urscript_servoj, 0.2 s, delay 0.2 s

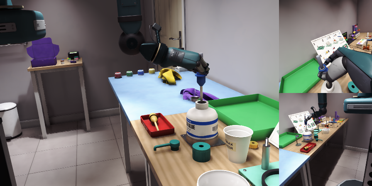R joints 10 59 121 -63 67, 614 -63 239, 69 44 -58, 54 -84 0, 12, tips 16 26 124, 16 62 126, 6 45 63. Torso joints 875. Base. Camera 266 -808 414, 19 94 -28, 97 -21 -7
servoj([0.1790, 1.0281, 2.1109, -1.0917, 1.1692])
rq_move(222)
set_thumb([0.016, 0.026, 0.124])
set_index([0.016, 0.062, 0.126])
set_middle([0.006, 0.045, 0.063])
set_torso([0.875])
set_base([0.000, 0.000, 0.0000])

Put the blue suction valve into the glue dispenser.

servoj([0.1807, 1.2204, 1.9810, -1.1552, 1.1680])
rq_move(255)
set_thumb([0.017, 0.042, 0.120])
set_index([0.018, 0.045, 0.120])
set_base([0.000, 0.000, 0.0003])
